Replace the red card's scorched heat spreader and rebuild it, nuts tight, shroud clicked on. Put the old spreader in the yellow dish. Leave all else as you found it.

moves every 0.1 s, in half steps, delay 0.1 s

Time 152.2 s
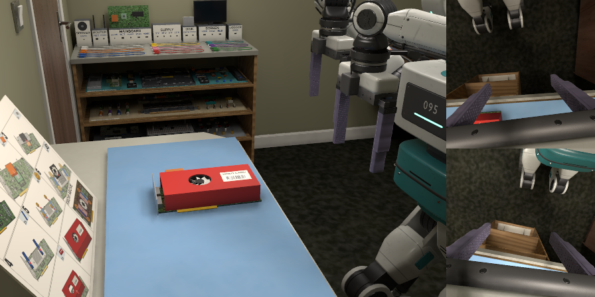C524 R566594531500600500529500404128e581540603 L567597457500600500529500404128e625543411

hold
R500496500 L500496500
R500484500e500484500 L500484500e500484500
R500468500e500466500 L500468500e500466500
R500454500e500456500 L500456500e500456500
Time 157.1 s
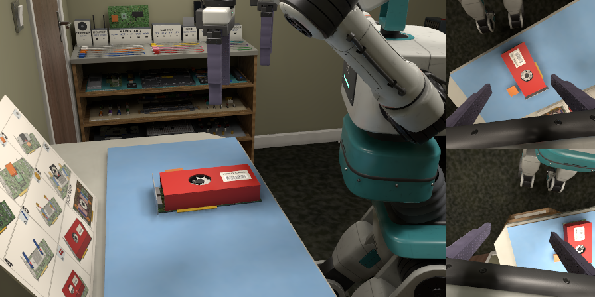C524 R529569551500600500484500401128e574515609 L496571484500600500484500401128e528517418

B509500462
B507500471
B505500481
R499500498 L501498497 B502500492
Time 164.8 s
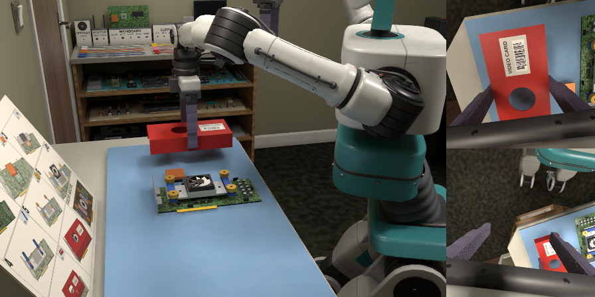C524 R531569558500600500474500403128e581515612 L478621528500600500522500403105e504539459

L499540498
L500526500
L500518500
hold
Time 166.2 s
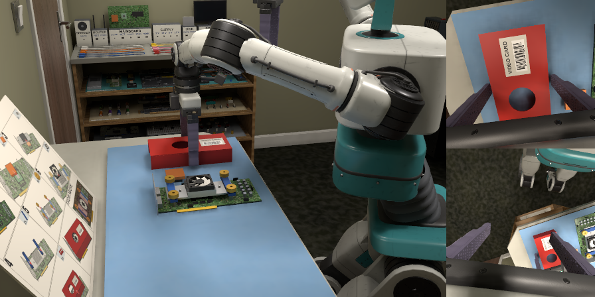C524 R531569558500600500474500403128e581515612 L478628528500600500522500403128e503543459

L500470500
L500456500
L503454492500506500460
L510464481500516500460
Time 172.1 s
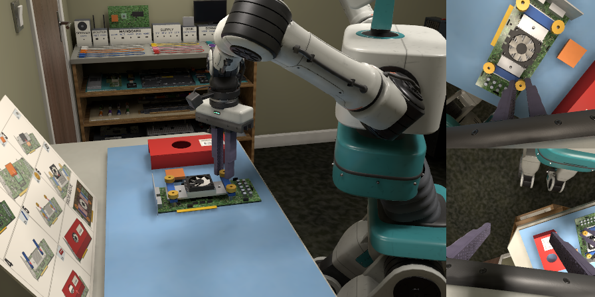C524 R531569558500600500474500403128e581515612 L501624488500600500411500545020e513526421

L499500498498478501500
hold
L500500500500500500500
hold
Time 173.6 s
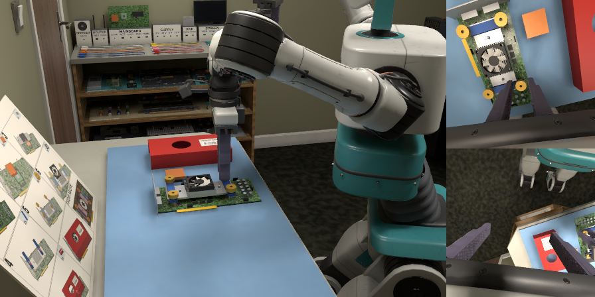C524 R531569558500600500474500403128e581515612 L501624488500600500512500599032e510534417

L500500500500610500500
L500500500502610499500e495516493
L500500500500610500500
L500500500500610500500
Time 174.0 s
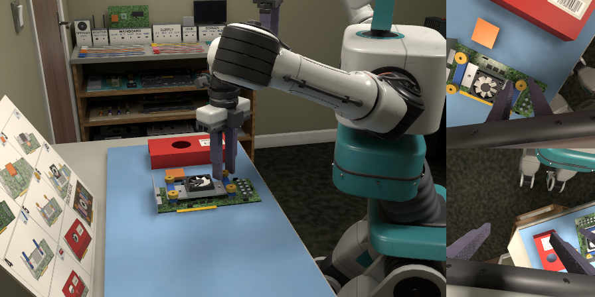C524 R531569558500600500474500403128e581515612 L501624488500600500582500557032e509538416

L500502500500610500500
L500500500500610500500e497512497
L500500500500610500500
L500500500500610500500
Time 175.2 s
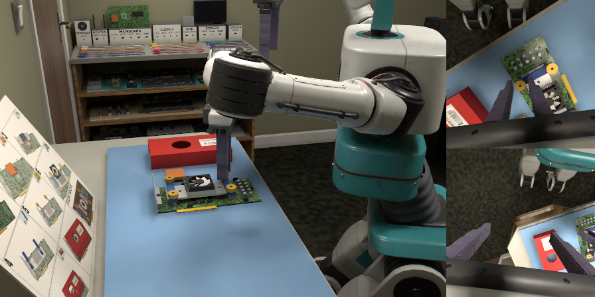C524 R531569558500600500474500403128e581515612 L501624488500600500465500406032e506548413

L500500500500610500500
L500502500500602500480e499508496
L498500501500564500500
L501500502500522500500
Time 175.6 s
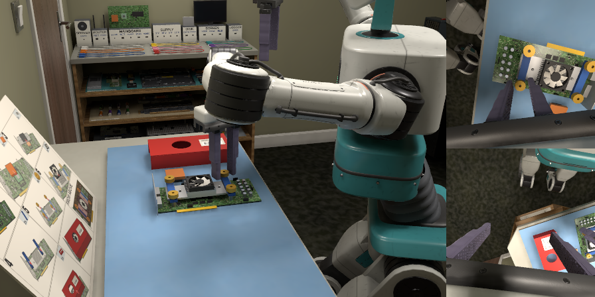C524 R531569558500600500474500403128e581515612 L501624488500600500413500450032e506550413

hold
L500500500
hold
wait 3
L499500498500454500500
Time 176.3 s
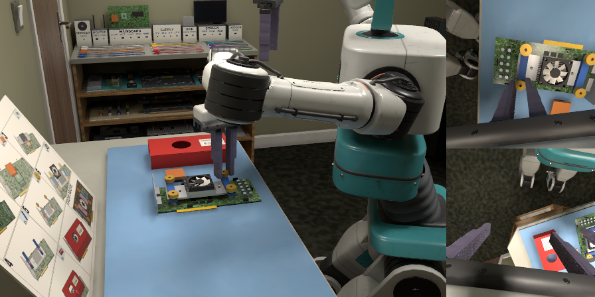C524 R531569558500600500474500403128e581515612 L501624488500600500413500451020e506550413

L499500498500406500500
L500500500500390500500e503488501
L500500500500390500500
L500500500500390500500e503484503
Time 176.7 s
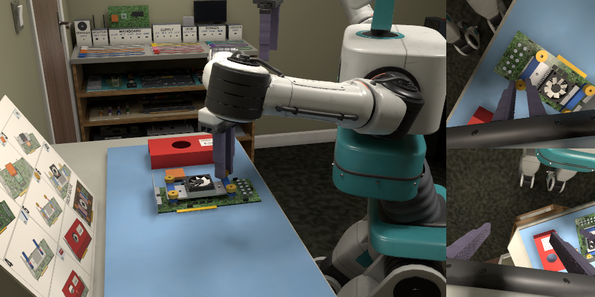C524 R531569558500600500474500403128e581515612 L501624488500600500461500408020e506548413

L500500500500390500500
L500500500500390500500
L500500500500388500500e503484503
L500500500500388500500
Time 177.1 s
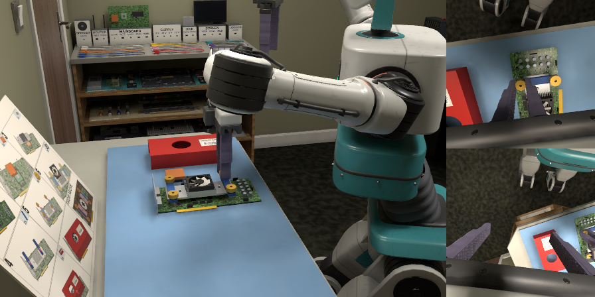C524 R531569558500600500474500403128e581515612 L501624488500600500543500410020e507545414

L500500500500390500500
L500500500500390500500e504486505
L500500500500390500500
L500500500500390500500e506480504
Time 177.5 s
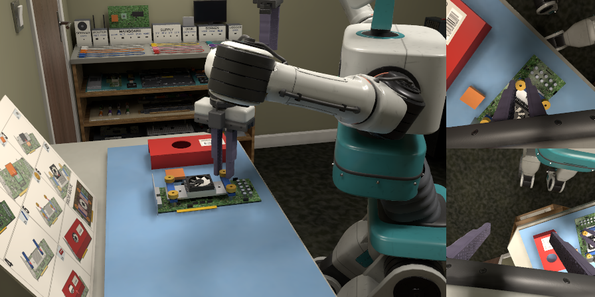C524 R531569558500600500474500403128e581515612 L501624488500600500596500473020e508542415

L500500500500390500500
L500500500500390500500
L500500500500388500500
L500500500500388500500e506480504
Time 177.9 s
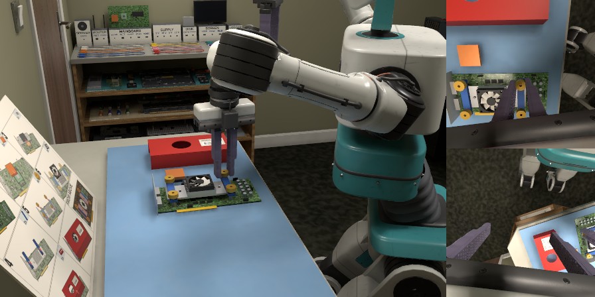C524 R531569558500600500474500403128e581515612 L501624488500600500584500554020e508538416

L500500500500390500500
L500500500500390500500
L500500500500390500500e508480505
L500500500500390500500
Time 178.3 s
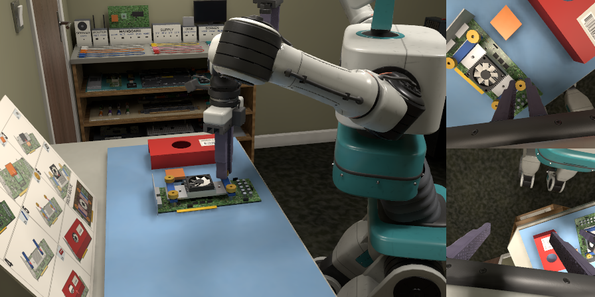C524 R531569558500600500474500403128e581515612 L501624488500600500515500599020e510534417

L500500500500390500500
L500500500500390500500e510474509
L500500500500388500500
L499500498500390500500
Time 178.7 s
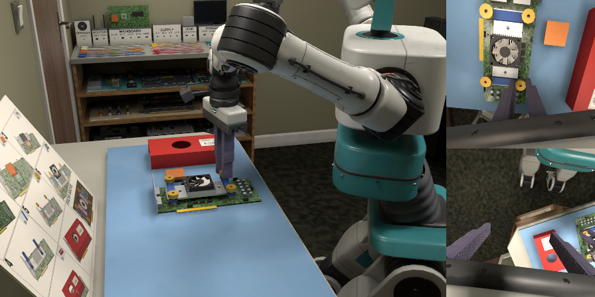C524 R531569558500600500474500403128e581515612 L501624488500600500436500577020e512529419

L499500498500398500512
L499500498500436500500
L499500498500478500500
hold
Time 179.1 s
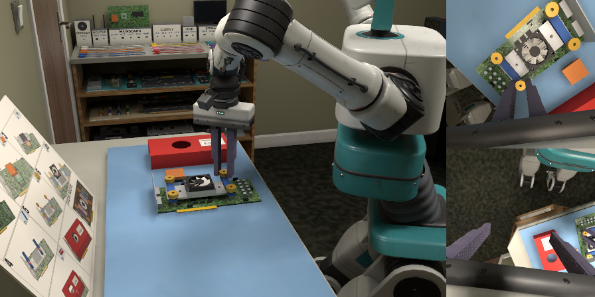C524 R531569558500600500474500403128e581515612 L501624488500600500404500528020e513526420

L500500500
hold
hold
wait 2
L500500500500546500500
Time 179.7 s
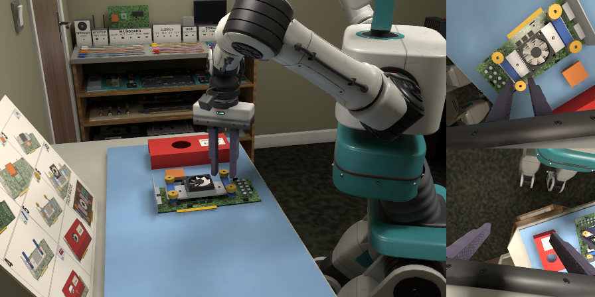C524 R531569558500600500474500403128e581515612 L501624488500600500404500528032e513526420

L500500500500594500500e493516492
L498500501500610500500
L500500500500610500500
L500500500501610502500
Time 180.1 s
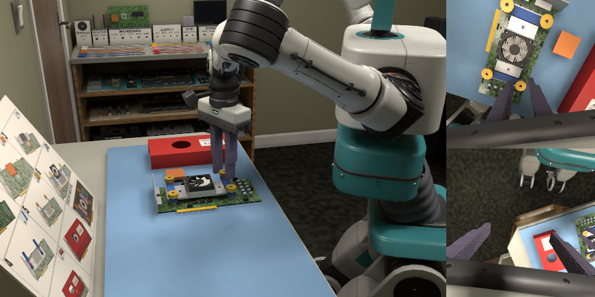C524 R531569558500600500474500403128e581515612 L501624488501600500450500587032e511531418

L500500500501610502500
L500500500500610500500e493516494
L500500500500610500500
L500500500500610500500
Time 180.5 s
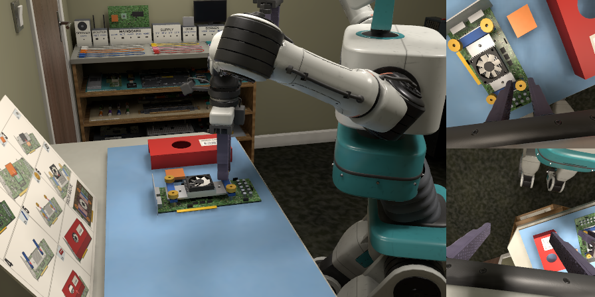C524 R531569558500600500474500403128e581515612 L501624488500600500532500595032e509535416

L500500500500610500500
L500500500500610500500e496514495
L500500500500610500500
L500500500500610500500
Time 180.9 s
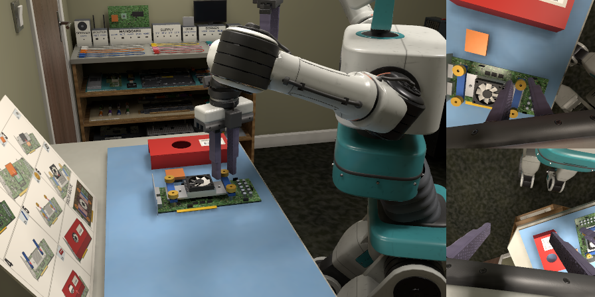C524 R531569558500600500474500403128e581515612 L501624488500600500592500539032e508539415

L500500500500610500500e495516498
L498500501500612500500
L500500500500612500500
L500500500500610500500e497512499
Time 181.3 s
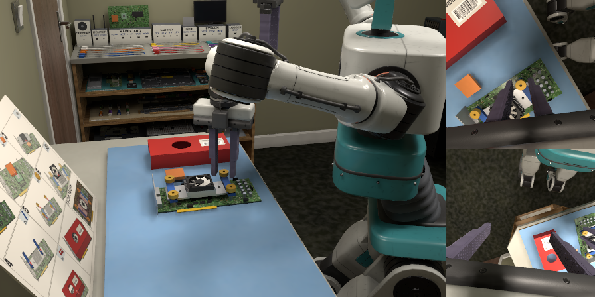C524 R531569558500600500474500403128e581515612 L501624488500600500590500456032e507543414

L500500500500610500500
L500500500500610500500
L500500500500610500500e497510503
L500502500498610501500
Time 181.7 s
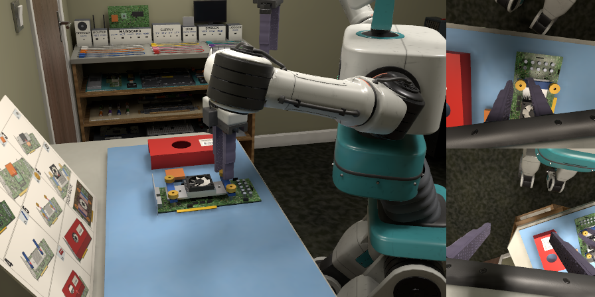C524 R531569558500600500474500403128e581515612 L501624488500600500527500404032e507546414

L500500500498610501500
L500500500500610500500e497510499
L500500500500610500500
L500500500500610500500
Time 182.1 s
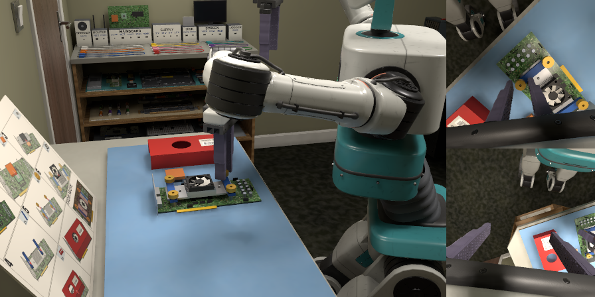C524 R531569558500600500474500403128e581515612 L501624488500600500446500416032e506548413

L500500500500602500480
L500500500500564500500e500502500
hold
L500500500500504500500
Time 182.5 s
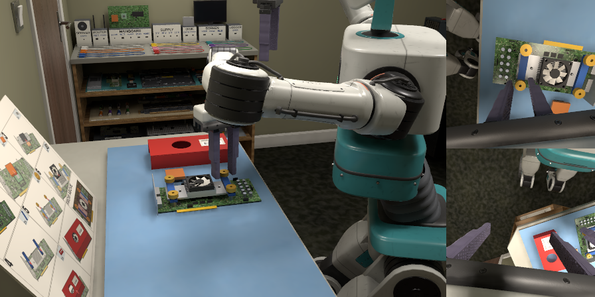C524 R531569558500600500474500403128e581515612 L501624488500600500413500451024e506550413

hold
hold
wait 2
L500500500500452500500
L500500500500404500500
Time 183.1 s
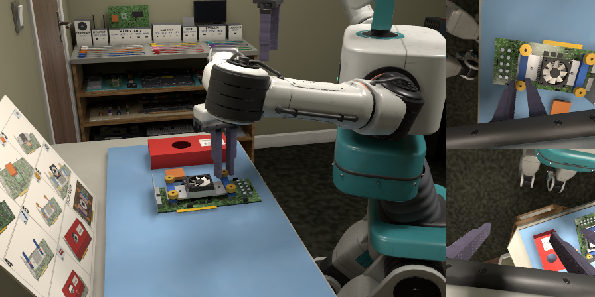C524 R531569558500600500474500403128e581515612 L501624488500600500415500448020e506550413

L500500500500390500500e503486501
L500500500500390500500
L500500500500390500500
L500500500500390500500e503486503
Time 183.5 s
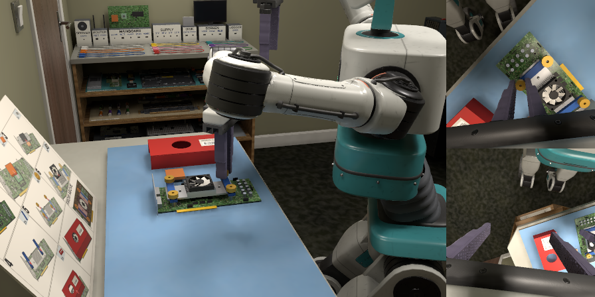C524 R531569558500600500474500403128e581515612 L501624488500600500482500402020e506547414

L500500500500390500500
L500500500500390500500
L500500500500390500500e503484503
L500500500500390500500
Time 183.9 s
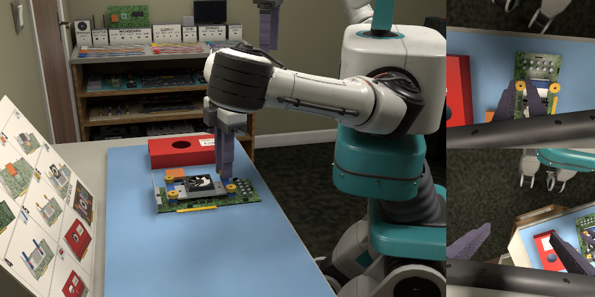C524 R531569558500600500474500403128e581515612 L501624488500600500561500421020e507544414

L500500500500390500500
L499500498500390500500e505484502
L499500498500388500500
L500500500500388500500
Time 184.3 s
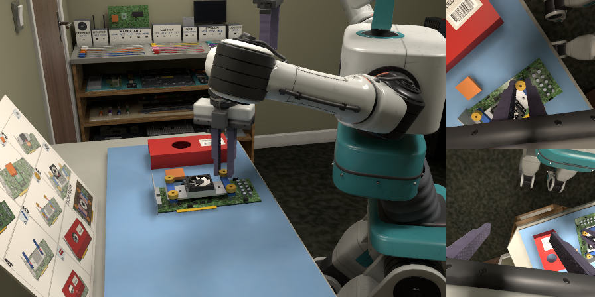C524 R531569558500600500474500403128e581515612 L501624488500600500600500493020e508541415

L500500500500390500500e506482504
L500500500500390500500
L500500500500390500500
L500500500500390500500e506480504
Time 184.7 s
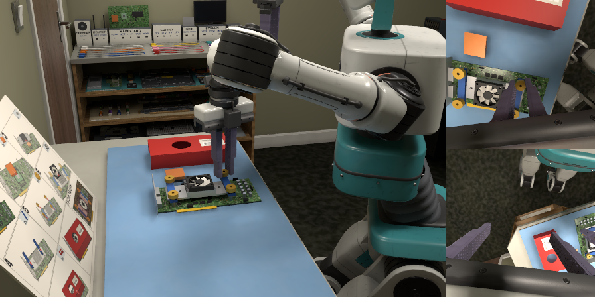C524 R531569558500600500474500403128e581515612 L501624488500600500571500570020e509538416

L500500500500390500500
L500500500500388500500
L500500500500388500500e508478505
L500500500500390500500
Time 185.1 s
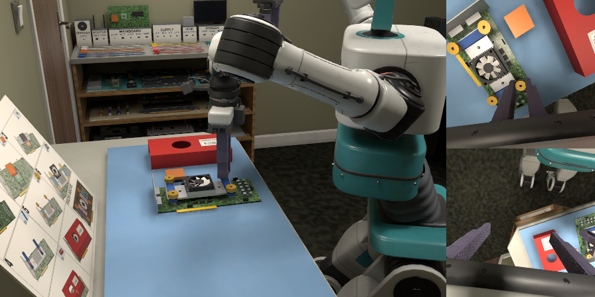C524 R531569558500600500474500403128e581515612 L501624488500600500494500600020e510533417

L500500500500390500500
L500500500500390500500e510476509
L500500500500390500500
L500500500500398500512
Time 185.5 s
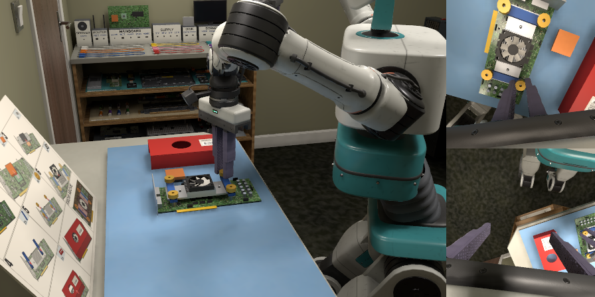C524 R531569558500600500474500403128e581515612 L501624488500600500422500562020e512528419

L500500500500436500500
L500500500500478500500
hold
hold
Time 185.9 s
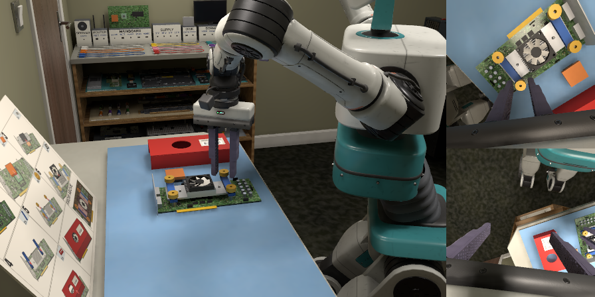C524 R531569558500600500474500403128e581515612 L501624488500600500404500527032e513526420

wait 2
L500500500500546500500
L500500500500594500500e493518492
L498500501500610500500
L500500500500610500500
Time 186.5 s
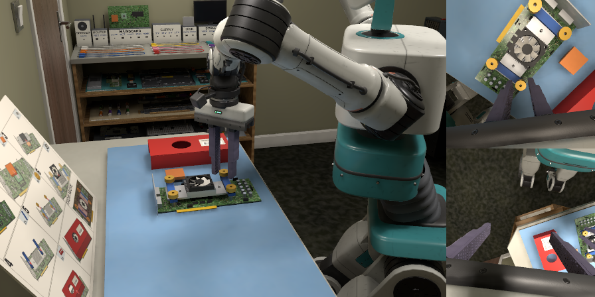C524 R531569558500600500474500403128e581515612 L501624488500600500426500567032e512530419

L500500500500610500500
L500500500500610500500e493518492
L500500500500610500500
L500500500500612500500
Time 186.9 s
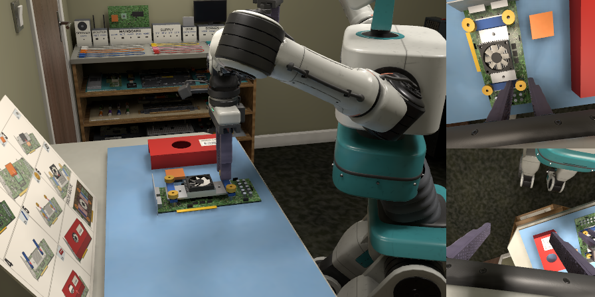C524 R531569558500600500474500403128e581515612 L501624488500600500501500600032e510535417

L500502500500610500500e495518491
L500500500502610499500
L500500500500610500500
L500502500500610500500e494516496
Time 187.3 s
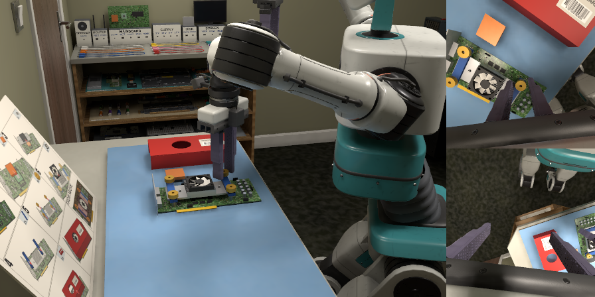C524 R531569558500600500474500403128e581515612 L501624488500600500575500566032e508539415

L500500500500610500500
L500500500500610500500e496512495
L500500500500610500500
L500500500500610500500
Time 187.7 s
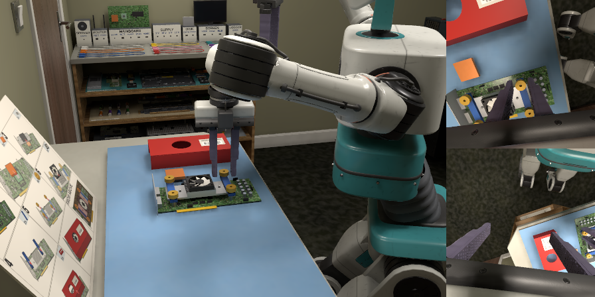C524 R531569558500600500474500403128e581515612 L501624488500600500599500487032e507542415

L500500500500610500500e499510496
L500500500500610500500
L500500500500612500500
L500500500500612500500
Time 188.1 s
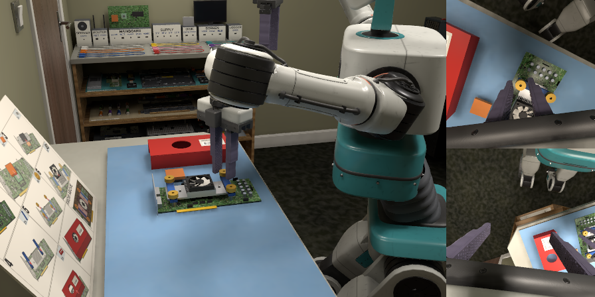C524 R531569558500600500474500403128e581515612 L501624488500600500556500417032e507546414

L500500500500610500500e498508501
L500500500500610500500
L500500500498610501500
L500500500498610501500
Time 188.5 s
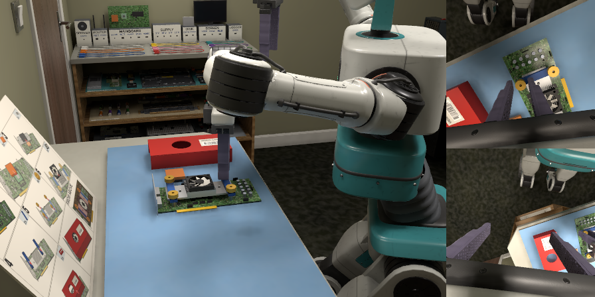C524 R531569558500600500474500403128e581515612 L501624488500600500475500403032e506548413

L500500500500610500500e498508501
L500500500500602500480
L500500500500564500500
L500500500500522500500
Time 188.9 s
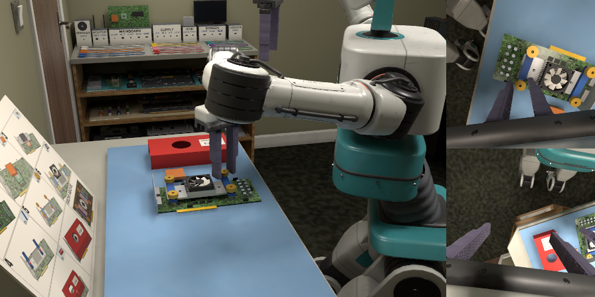C524 R531569558500600500474500403128e581515612 L501624488500600500415500448032e506550413

hold
hold
hold
hold
L500500500500454500500
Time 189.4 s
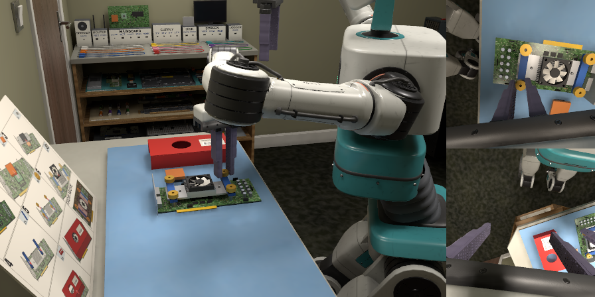C524 R531569558500600500474500403128e581515612 L501624488500600500413500451020e506550413

L500500500500406500500e503486501
L500500500500390500500
L500500500500390500500
L500500500500390500500e503488501
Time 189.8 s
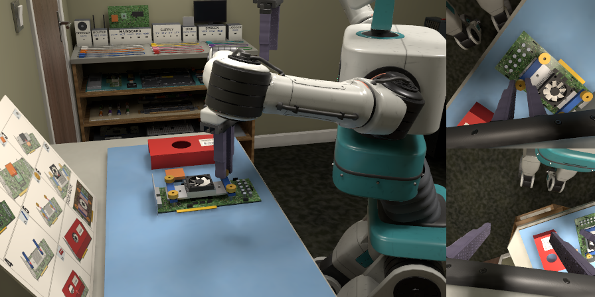C524 R531569558500600500474500403128e581515612 L501624488500600500471500404020e506548413

L500500500500390500500
L500500500500390500500
L500500500500388500500e503484503
L500500500500388500500
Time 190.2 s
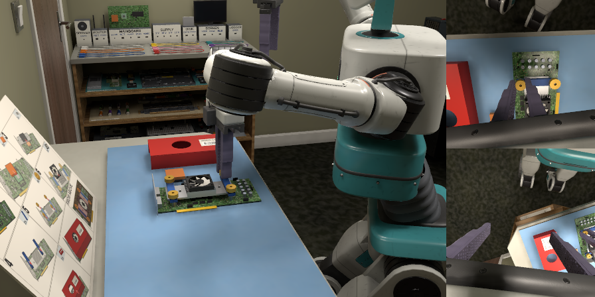C524 R531569558500600500474500403128e581515612 L501624488500600500553500415020e507545414

L500500500500390500500
L500500500500390500500e505484502
L500500500500390500500
L500500500500390500500
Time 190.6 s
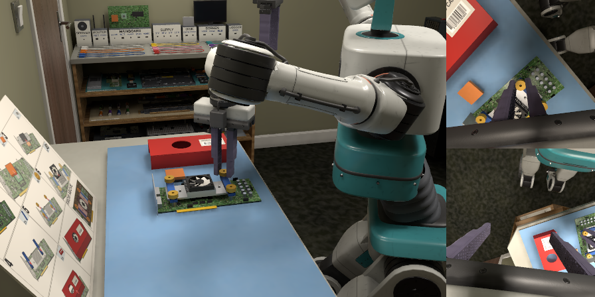C524 R531569558500600500474500403128e581515612 L501624488500600500599500483020e508542415

L500500500500390500500e505482502
L500500500500390500500
L500500500500388500500
L500500500500388500500e505482502
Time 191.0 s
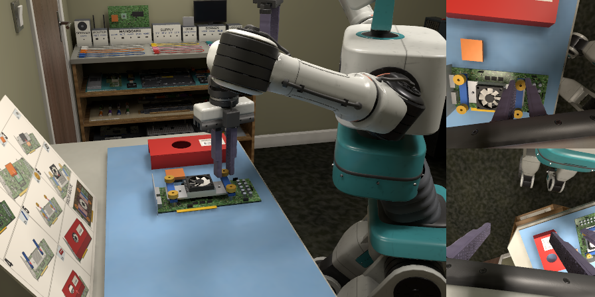C524 R531569558500600500474500403128e581515612 L501624488500600500578500563020e508539416

L500500500500390500500
L500500500500390500500e507480506
L500500500500390500500
L500500500500390500500
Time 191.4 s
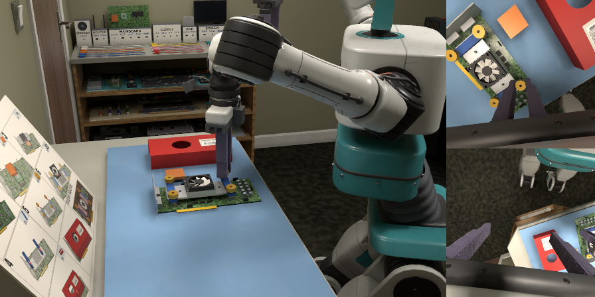C524 R531569558500600500474500403128e581515612 L501624488500600500505500600020e510534417

L500500500500390500500e509476507
L500500500500390500500
L500500500500390500500
L500500500500390500500
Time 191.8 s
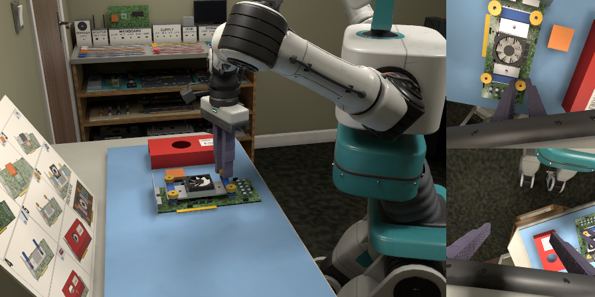C524 R531569558500600500474500403128e581515612 L501624488500600500429500570020e512530419

L500500500500398500512e511474513
L500500500500436500500
L500500500500478500500
L500500500500496500500
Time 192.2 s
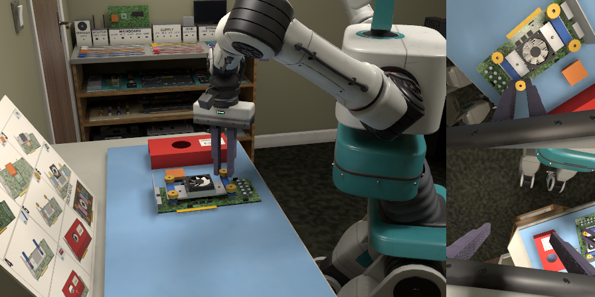C524 R531569558500600500474500403128e581515612 L501624488500600500404500528020e513526420

hold
hold
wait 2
L500500500500548500500
L500500500500598500500
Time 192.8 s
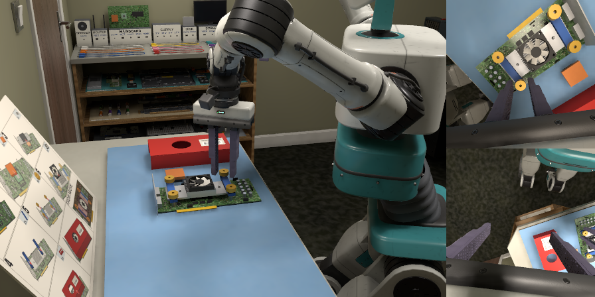C524 R531569558500600500474500403128e581515612 L501623488500600500405500532032e513527420

L498500501500614500500
L500500500500614500500
L500500500500614500500e493518492
L500500500500614500500
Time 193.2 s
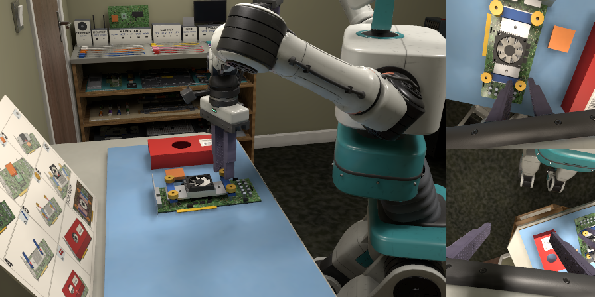C524 R531569558500600500474500403128e581515612 L501623488500600500463500593032e510533417

L500500500501614502500
L500502500500614500500
L500500500500614500500e495516493
L500500500500612500500
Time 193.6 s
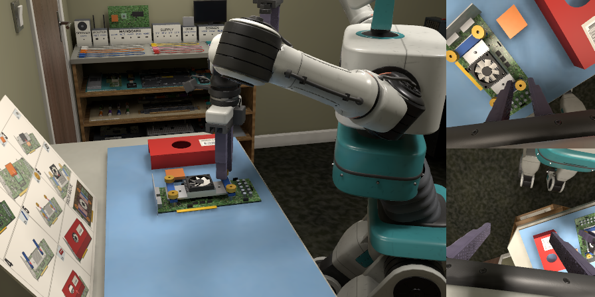C524 R531569558500600500474500403128e581515612 L501624488500600499547500588032e509537416

L500500500500614500500
L500500500500614500500e496516495
L500500500500614500500
L500500500500614500500
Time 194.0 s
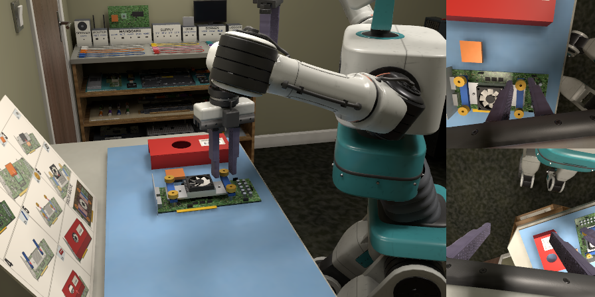C524 R531569558500600500474500403128e581515612 L501624488499600500598501521032e508541415

L499500498499614498500e495516498
L500500500499614498500
L501500502500612500500e497510497
L500502500500604500480
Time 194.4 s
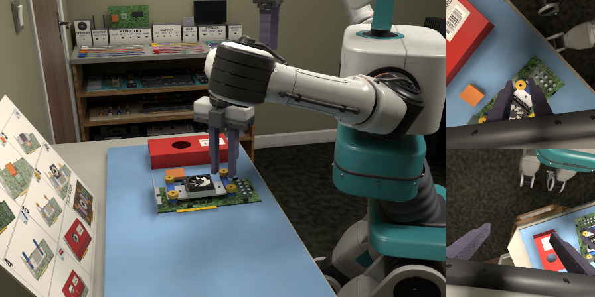C524 R531569558500600500474500403128e581515612 L501623488500600500579500439032e507544414

L500500500500566500500
L500500500500524500500
hold
hold
